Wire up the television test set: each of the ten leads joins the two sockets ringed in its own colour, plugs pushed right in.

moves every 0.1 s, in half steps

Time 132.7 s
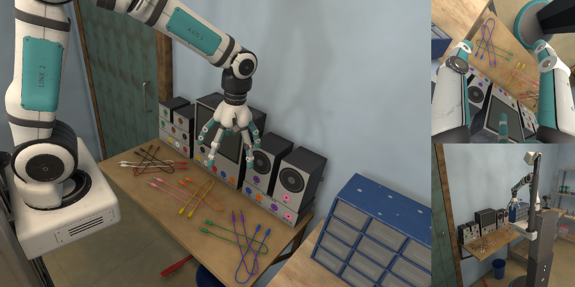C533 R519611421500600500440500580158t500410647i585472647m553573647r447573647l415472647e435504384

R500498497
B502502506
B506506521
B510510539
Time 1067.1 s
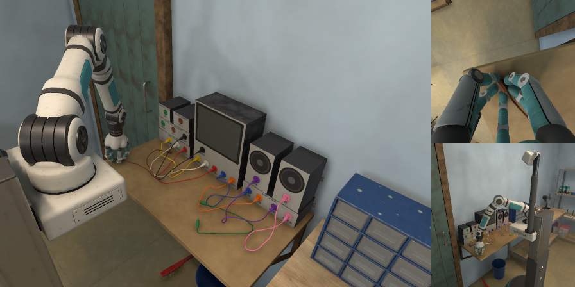C533 R395707525488599506592513463024t500477647i515495647m510514647r489515647l483495646e407557469

Ri495501500m500501500l505501500
Ri494502500l505501500
Ri494502499l500500499
Rt500505498i493502495m496494497r503495497l507502496
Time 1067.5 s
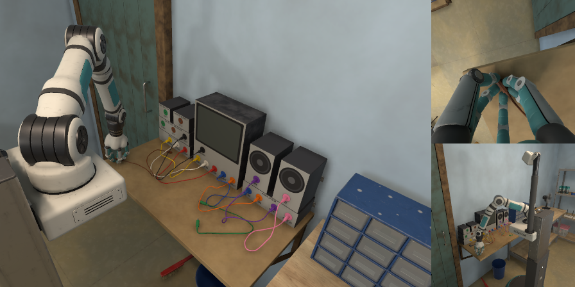C533 R394707525488599506592513463025t500477646i511497648m510515646r489516646l486496647e407557469

Rt500512494i483505488m490485490r510485491l517505489
Rt500519490i474508479m484477482r516478483l527508481
Rt500521488i473508478m484478481r516478482l528508479
Ri474508479m484480482r516479483
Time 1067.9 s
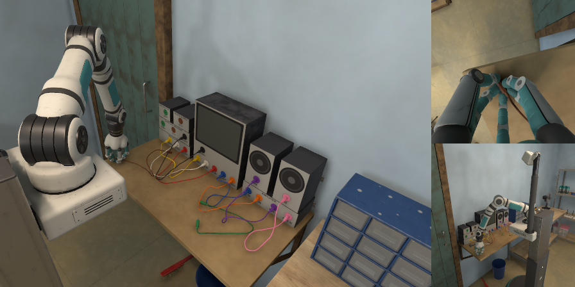C533 R394707525488599506592513463020t500478646i509497646m509511645r489514645l487496646e407557469

Rm484481483
R501502496
hold
hold
R499498496
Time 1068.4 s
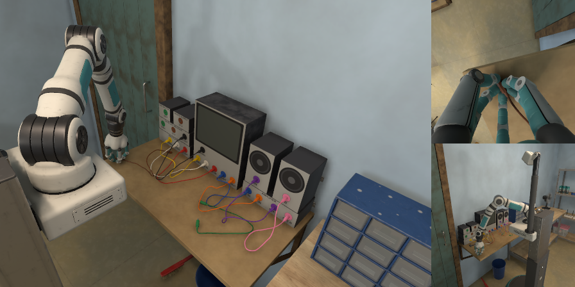C533 R394707525488599506592514463020t500478646i509497646m509511645r489513645l487496646e407557469

R496492493499502499500i474507480m484482484
R489482491495500491500
R483468491493496484500
R476454487495486483500
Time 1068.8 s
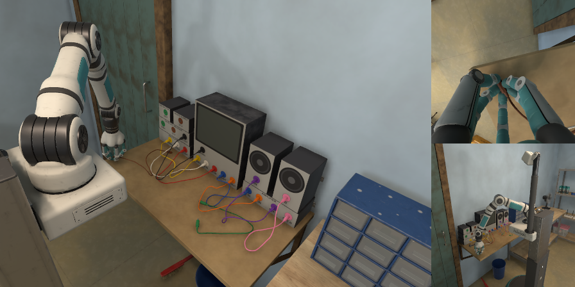C533 R392702523495600502593505465019t500479646i509497646m509511645r489514645l487496646e404554467

R472446482496474484500
R469442480497464491500m483483484l528507479
R469440480500458497500
R469440477500458500500
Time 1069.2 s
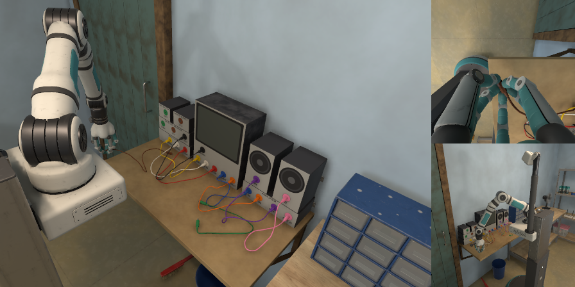C533 R385689519501600501600499492019t500479646i509497646m509511645r489513645l487496646e398545461

R469442477500456500500
R469442477499456499500
R471440475497460500500
R472438474499464501500
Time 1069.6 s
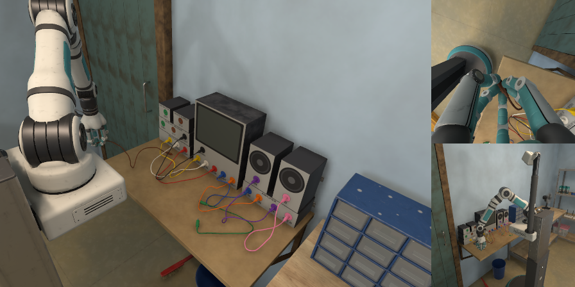C533 R378677514501600500597499524019t500479646i509497646m509511645r489513645l487496646e396535454

R475436474500470500500
R475436474500480500500i474506480m483484484r517481483
R478438474499490501500
R483446480
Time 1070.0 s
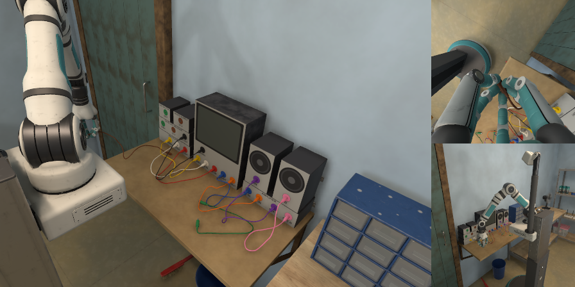C533 R373663509500600500593500537019t500479646i509497646m509511645r489514645l487496646e395526444

R489458483
R493474490500500500500
R497486494
Ri474505480m482484485l529507478
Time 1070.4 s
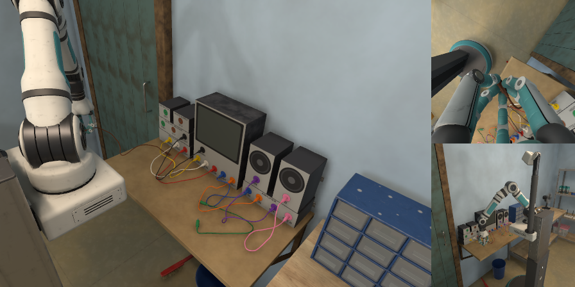C533 R372658508500600500593500537019t500479646i509497646m509511645r489514645l487496646e396522440

hold
hold
R499496496
R496494493
